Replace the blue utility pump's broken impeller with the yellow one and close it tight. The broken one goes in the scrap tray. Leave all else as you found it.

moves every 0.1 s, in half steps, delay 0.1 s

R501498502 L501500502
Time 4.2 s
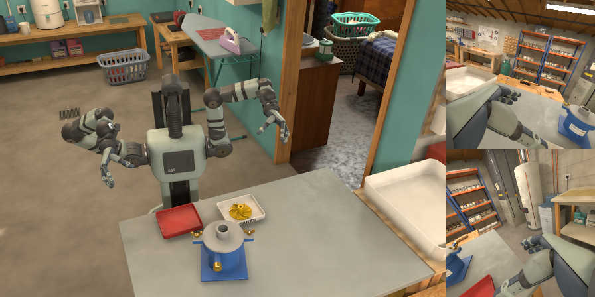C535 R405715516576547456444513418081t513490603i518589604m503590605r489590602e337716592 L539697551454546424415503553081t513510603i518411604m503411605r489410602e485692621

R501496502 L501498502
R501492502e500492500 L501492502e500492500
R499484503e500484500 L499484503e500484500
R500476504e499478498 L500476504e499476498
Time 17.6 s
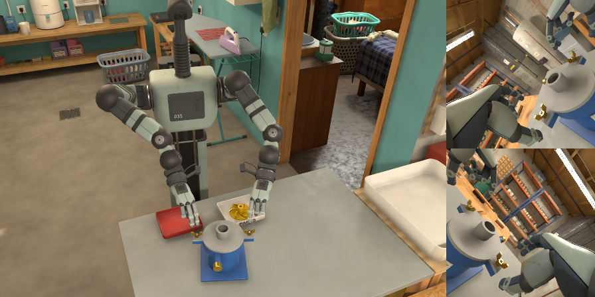C535 R469717462514593465533462414056t513503604i520576605m504567606r491534556e403646533 L519717465490593464524537590034t513497605i520425606m505476568r492466555e508644555

Rm501481492 Lm500497495
Rm501482491 Lm500497495
Rm500484489 Lm500497495
Rm500485488 Lm500496495
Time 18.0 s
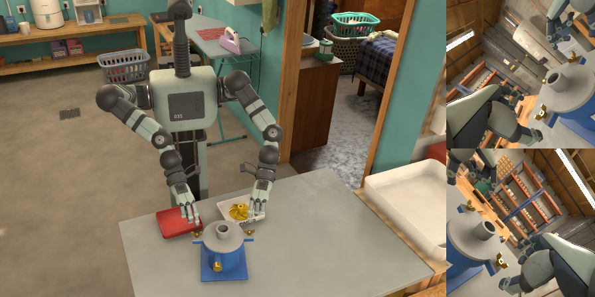C535 R469717462514593465533462414045t513503604i520576605m504545597r491534556e403646533 L519717465490593464524537590036t513497605i520425606m505473561r492466555e508644555

Rm500487487 Lm500496496
Rm500489486 Lm500496496
Rm501490485 Lm500497497
Rm500493486 Lm500498498
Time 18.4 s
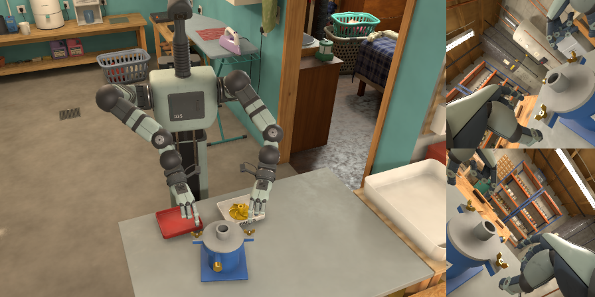C535 R469717462514593465533462414037t513503604i520576605m504528581r491534556e403646533 L519717465490593464524537590038t513497605i520425606m505468555r492466555e508644555

Rm500497489
R499500503m500500492 L499502503
R498516501m500502494 L499516503
R498534497m500502494 L500534500
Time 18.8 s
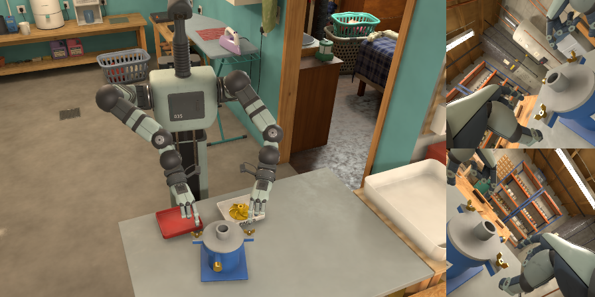C535 R469717462514593465533462414035t513503604i520576605m504524567r491534556e403646533 L519717465490593464524537590039t513497605i520425606m505466554r492466555e508644555

R499544494m500503494 L501546497
R498546497m500503495 L502548496
R497540499m500504495 L503542501
R501528502m500504496 L502530503
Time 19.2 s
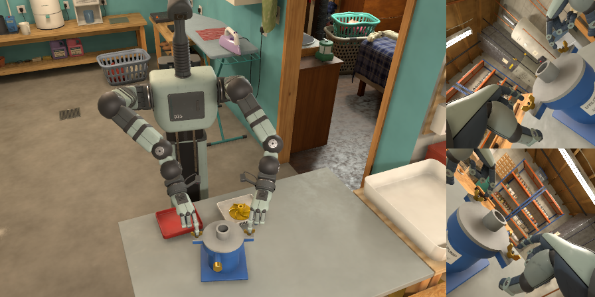C535 R469727461514593465533463413036t513503604i520576605m504528560r491534556e404651531 L519727464490593464524537590039t513497605i520425606m505466554r492466555e509649552

R512514509m500504496 L510514508
R521504515m500504496 L518502515
R519498523 L519498523
R511498529 L512498528
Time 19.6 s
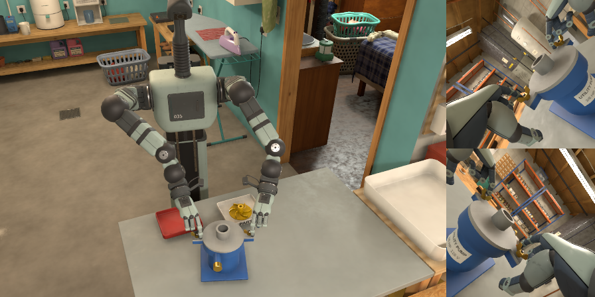C535 R472730462514593465533462414039t513503604i520576605m504533554r491534556e407654530 L522730465490593464524537590039t513497605i520425605m505466554r492466555e511652551

R500498531e494502499 L500498531
R489498532 L492498533
R479498527 L482498528
R474498518 L474498518
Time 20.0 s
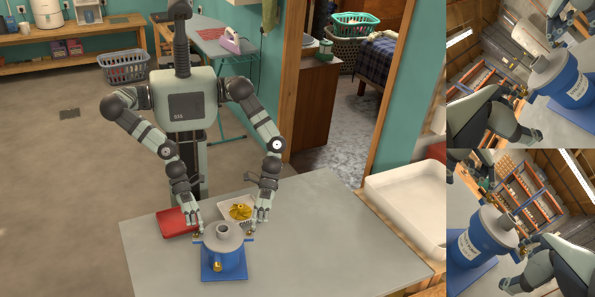C535 R471730468514593465533462413041t513503604i520579605m504534554r491534556e405653530 L522730471490593464524537590041t513497605i519421605m505466554r492466555e511649552

R469498503 L468498506e498492504
R469498491 L467498497
R474498481 L472498485
R482498474 L478498476i502499500
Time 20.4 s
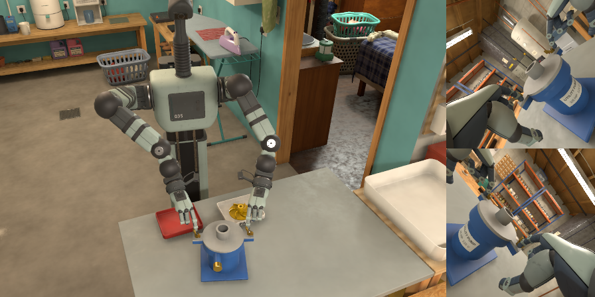C535 R466730468514593465534462414040t513503604i521577605m504534554r491534556e401651530 L517730472490593464524537590039t513497605i518426606m505466554r492466555e509646553

R492500468 L489498471
R503500467 L501498471
R517500473 L512500474
R527498483 L525500480
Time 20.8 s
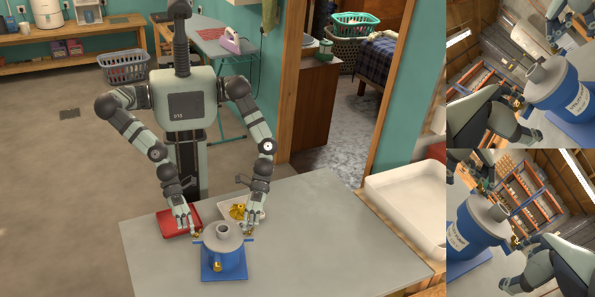C535 R465730463514593465533463414037t513503604i520571605m504534554r491534556e401653530 L515730466490593464525537590037t513497605i520428606m505466554r492466555e509649552

R533498496 L532498494
R534496510 L535498507
R528496523 L530498519
R522496531 L524498528
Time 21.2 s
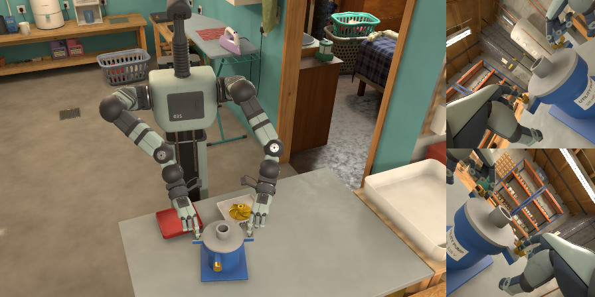C535 R470730462514593465533462413038t513503604i518574605m504534554r491534556e405654530 L520730464490593464525537589040t513497605i522423605m505466554r492466555e513651551

R513496537 L515498533
R501496537 L505496535
R486496530 L492496533
R475496520 L479498527
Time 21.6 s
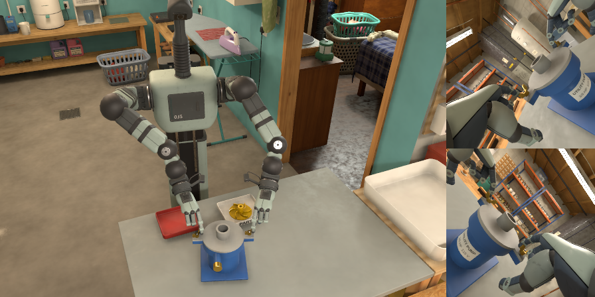C535 R471730467514593465533462413041t513503604i520579605m504534554r491534556e406652530 L523730470490593464524537590042t513497605i520419605m505466554r492466555e513648552

R468498506 L469500514
R467500492 L466498502
R475500482 L469498488
R482498474 L476498480
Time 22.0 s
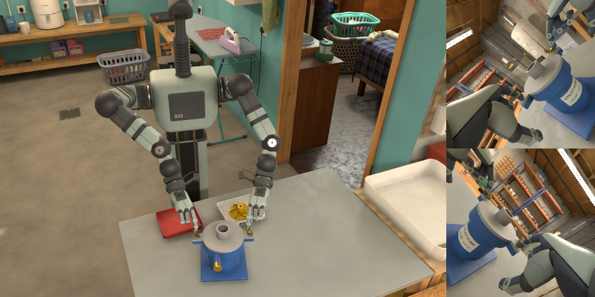C535 R466729468514593465534462414040t513503604i521577605m504534554r491534556e401651531 L518730472490593464524537590039t513497605i519425605m505466554r492466555e510646553

R491500470 L484500474
R502500468 L497500472
R517500473 L508500471
R526500482i500504500e522518494 L519500477
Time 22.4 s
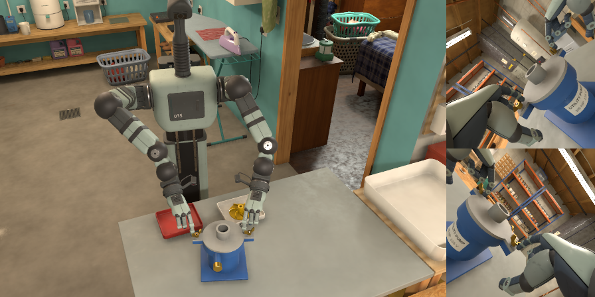C535 R465729463514593465534462414037t513503604i520571605m504534554r491534556e401652530 L515730467490593464525537589038t513497605i520428606m505466554r492466555e509648552

R532498494 L529498489
R535498507 L533498501
R531496521 L533498512
R524496532 L530498522
